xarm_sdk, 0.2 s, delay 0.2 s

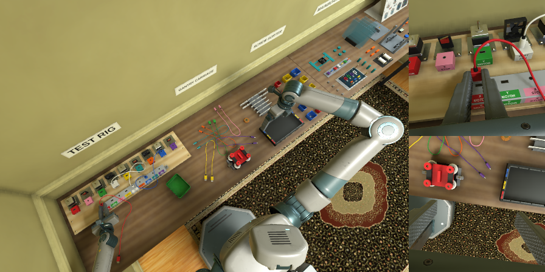R 439 -459 404, 0 0 -100, 0 -100 0, 128. L 679 543 74, 83 -1 -56, 0 -100 1, 16. Base. Camera 245 124 1353, 32 -24 -92, -59 -81 0
right.set_servo_cartesian([438.7, -458.7, 403.6, 180.0, 0.2, 0.1])
right.set_gripper_position(850)
left.set_servo_cartesian([678.7, 543.4, 74.4, 179.2, -56.1, 0.6])
left.set_gripper_position(104)
base.move(0.0, 0.0, 0.0)

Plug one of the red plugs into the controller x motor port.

right.set_servo_cartesian([438.5, -458.5, 403.7, 180.0, 0.3, 0.1])
left.set_servo_cartesian([677.3, 543.4, 67.4, 179.7, -56.1, 0.2])
left.set_gripper_position(0)
